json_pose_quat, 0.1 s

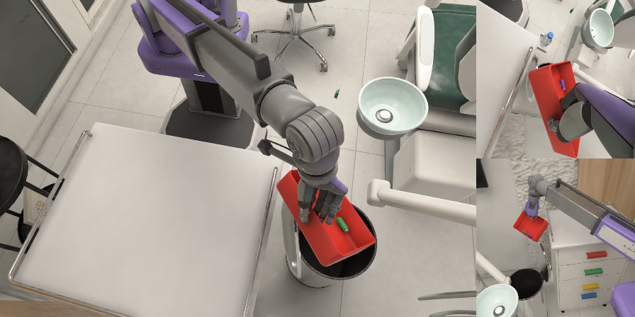R 606 516 1029, 69 -4 -73, -65 41 -64, 0, tips 16 41 121, 21 55 121, 5 52 122, -11 48 119, -28 51 106. Camera 787 467 1648, -41 -17 -90, -24 97 -8
{"arm": {"position": [0.606, 0.516, 1.029], "rotation": [0.302, -0.497, 0.784, -0.214], "gripper": 0.000, "thumb": [0.016, 0.041, 0.121], "index": [0.021, 0.055, 0.121], "middle": [0.005, 0.052, 0.122], "ring": [-0.011, 0.048, 0.119], "little": [-0.028, 0.051, 0.106]}}

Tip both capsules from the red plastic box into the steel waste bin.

{"arm": {"position": [0.601, 0.553, 1.007], "rotation": [0.327, -0.547, 0.729, -0.251], "gripper": 0.001, "thumb": [0.016, 0.064, 0.109], "index": [0.020, 0.037, 0.114], "middle": [0.005, 0.044, 0.119], "ring": [-0.011, 0.044, 0.118], "little": [-0.028, 0.051, 0.107]}}
